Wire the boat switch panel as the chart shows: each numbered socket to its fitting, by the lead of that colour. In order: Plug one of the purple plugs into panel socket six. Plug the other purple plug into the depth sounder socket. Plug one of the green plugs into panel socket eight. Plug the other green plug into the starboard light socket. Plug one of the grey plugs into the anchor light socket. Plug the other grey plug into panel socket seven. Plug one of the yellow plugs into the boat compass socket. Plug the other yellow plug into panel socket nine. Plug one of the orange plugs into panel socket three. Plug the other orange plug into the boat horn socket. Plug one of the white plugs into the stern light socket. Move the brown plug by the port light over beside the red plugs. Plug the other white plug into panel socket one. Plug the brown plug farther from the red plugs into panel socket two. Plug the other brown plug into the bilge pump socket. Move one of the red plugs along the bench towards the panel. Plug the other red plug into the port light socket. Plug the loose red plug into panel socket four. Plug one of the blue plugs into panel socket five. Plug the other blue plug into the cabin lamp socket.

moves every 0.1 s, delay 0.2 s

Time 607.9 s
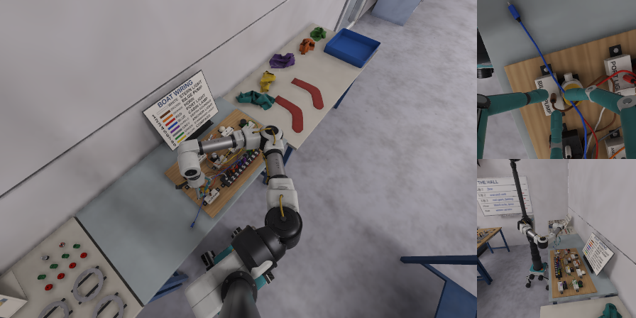C562 R453739330500600495495505600024t500481699i516509700m484509700e534673367

R488511461484517502500
R489518464484517503500
R491524468483517504500
R494532476484517505500
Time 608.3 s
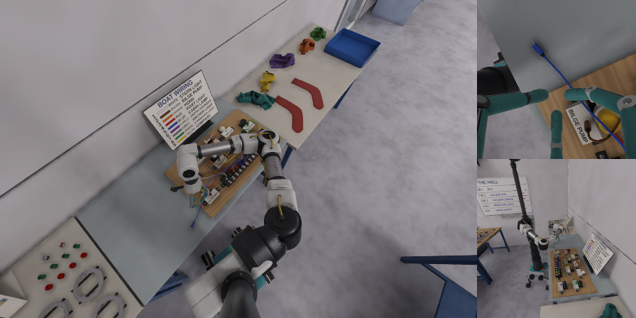C562 R448741315496597476515524596024t500481699i516509700m484509700e532680365

R497537484485517506500
R499537491488514505500
R500531496492509504500
R500520498496505502500
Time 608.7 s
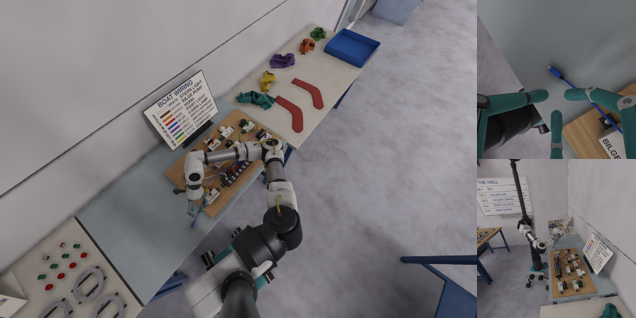C562 R445750305486590460531543585024t500481699i516509700m484509700e540691361

Re508502498
hold
hold
hold
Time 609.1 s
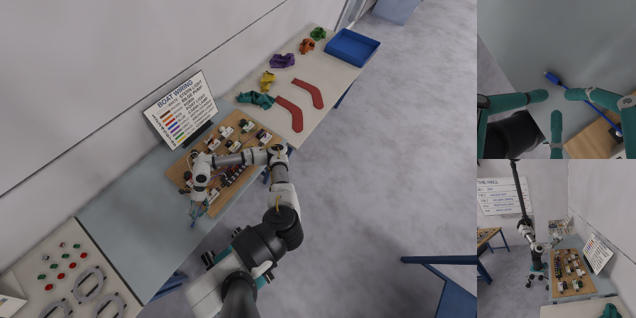C562 R444759304479587455537550578024t500481699i516509700m484509700e545696358

hold
hold
hold
R499499498
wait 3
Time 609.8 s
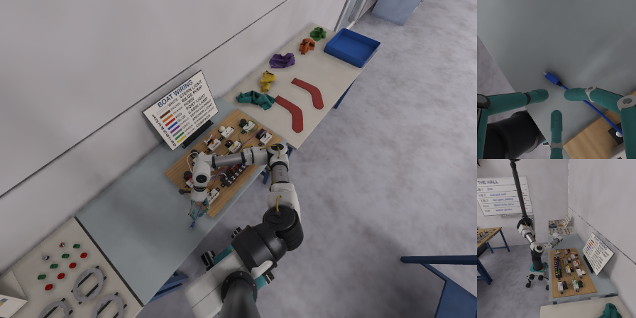C562 R444759304479587455537550578024t500481699i516509700m484509700e545695358

R496510493493500504500
R492520488486500507500
R489530485481500509500
R488531486482500509500
R491530488487500507500
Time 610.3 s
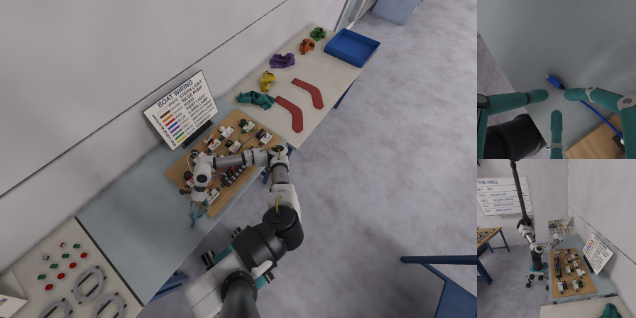C562 R443761302477583449535556575024t500481699i516509700m484509700e547698357

R494526491
R498516494
R499508497
hold
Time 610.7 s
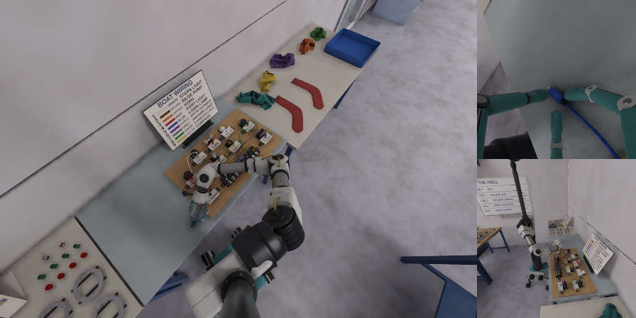C562 R439771297471571436530571564024t500481699i516509700m484509700e549708350

Ri501503501m499503501
Ri501504501m499504501
Ri501505501m499505501
Rt500505500i486496497m514496498
hold
Ri488496498m511497498
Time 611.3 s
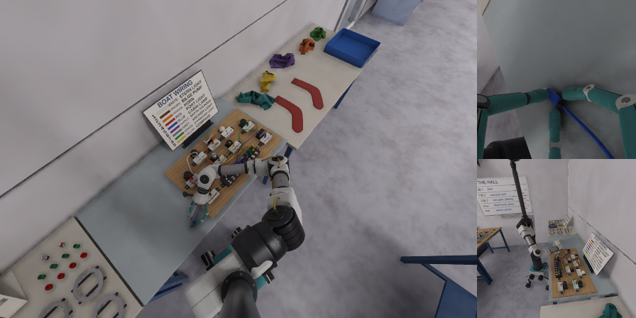C562 R439772297470570436530571564021t500481699i515506699m485506699e548709350

Ri495500499m504503500
Rt500502500
Rt500503500m503504500
hold
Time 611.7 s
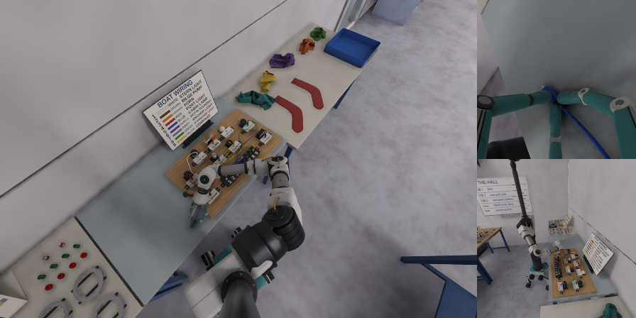C562 R439773297470570436530571564008t500486699i508503698m492503698e548709350

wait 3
R500500499
hold
hold
R500499499
R500497499
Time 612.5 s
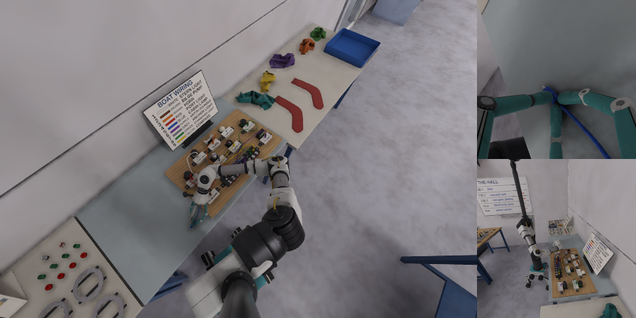C562 R439773297470570436530571564008t500487700i508504698m492504699e548709350

R500495499
R500490499
R500487499t500499500i494498498m505500499
R500488499i492498498m508497498
Ri491498498m510496498
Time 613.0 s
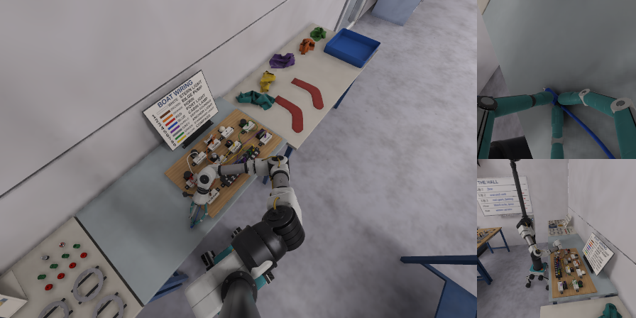C562 R439772297470571436530571564008t500489700i507505698m491507699e549708350

Ri491499498m511496497
hold
hold
R501489501
